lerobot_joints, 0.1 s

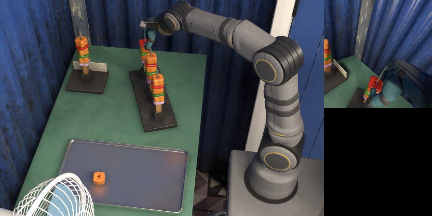R joints 14 7 -25 99 -8 33 51, 465 -306 934, 39 10 -91, 24 -97 0, 24, tips 13 14 91, 13 64 92, 6 36 61. Torso joints 369. Base. Camera 260 753 1814, 10 -67 -74, -99 -14 0
{"j1.pos": 14.4, "j2.pos": 6.5, "j3.pos": -24.7, "j4.pos": 98.8, "j5.pos": -7.6, "j6.pos": 32.8, "j7.pos": 50.9, "grip.pos": 30, "thumb_x.pos": 13.4, "thumb_y.pos": 13.7, "thumb_z.pos": 90.6, "index_x.pos": 13.3, "index_y.pos": 64.1, "index_z.pos": 91.8, "middle_x.pos": 5.5, "middle_y.pos": 36.5, "middle_z.pos": 60.7, "t1.pos": 369.2, "forward.pos": 0.0, "left.pos": 0.0, "turn_left.pos": 0.0}

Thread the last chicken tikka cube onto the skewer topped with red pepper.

{"j1.pos": 13.8, "j2.pos": 5.0, "j3.pos": -24.2, "j4.pos": 90.4, "j5.pos": -7.7, "j6.pos": 42.8, "j7.pos": 50.4, "grip.pos": 31, "thumb_x.pos": 13.1, "thumb_y.pos": 13.5, "thumb_z.pos": 90.6, "index_x.pos": 12.8, "index_y.pos": 64.3, "index_z.pos": 91.8, "middle_x.pos": 5.5, "middle_y.pos": 37.0, "middle_z.pos": 62.0, "t1.pos": 369.2, "forward.pos": 0.1, "left.pos": 0.0, "turn_left.pos": 0.0}
